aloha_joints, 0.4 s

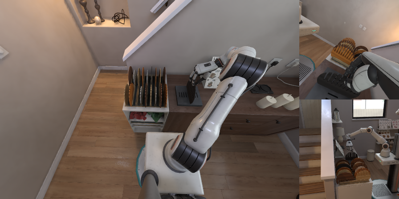R joints 33 44 71 -3 113 -162, 583 -199 192, -8 12 -99, 8 99 11, 0, tips 21 55 176, 34 76 178, 9 77 178, -14 61 79, -31 60 72. Torso joints 578. Base. Camera 12 157 811, 54 2 -84, 3 -100 0
[0.580, 0.769, 1.246, -0.045, 1.977, -2.824, 0.00, 0.021, 0.055, 0.176, 0.034, 0.076, 0.178, 0.009, 0.077, 0.178, -0.014, 0.061, 0.079, -0.031, 0.060, 0.072, 0.578, 0.000, 0.000, 0.000]

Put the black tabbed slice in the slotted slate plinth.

[0.579, 0.772, 1.246, -0.043, 1.972, -2.824, 0.01, 0.021, 0.054, 0.176, 0.034, 0.077, 0.178, 0.009, 0.078, 0.178, -0.015, 0.060, 0.080, -0.031, 0.060, 0.072, 0.578, 0.000, 0.000, 0.000]
